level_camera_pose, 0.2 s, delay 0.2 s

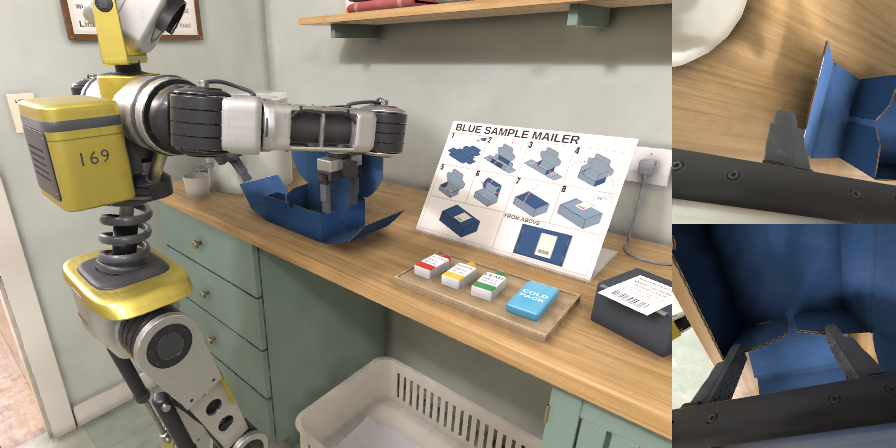R 3 357 1061, -1 100 -1, 70 1 71, 86. L -282 355 1326, 45 88 14, 70 -25 -67, 0. Base. Camera 1304, -1 36 93, 100 2 0
R501589515499600499570501571086 L429589582545588514570475433000 B500500500

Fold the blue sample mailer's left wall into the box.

R501591515500600500571500571086 L431602580550586510567469433000
